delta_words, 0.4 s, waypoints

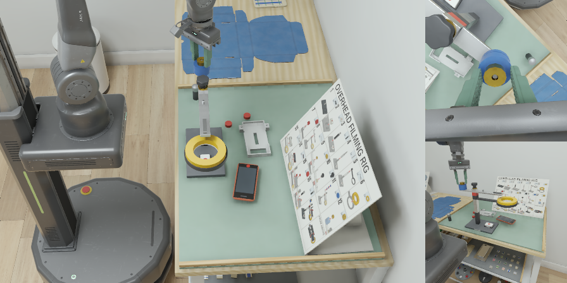R -40 983 1188, 0 100 0, -75 0 67, 38. Base. Camera 1285, -1 75 66, 100 1 0

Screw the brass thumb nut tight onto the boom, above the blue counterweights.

R right 1 up 1 near 1 ccw 52 B500500500
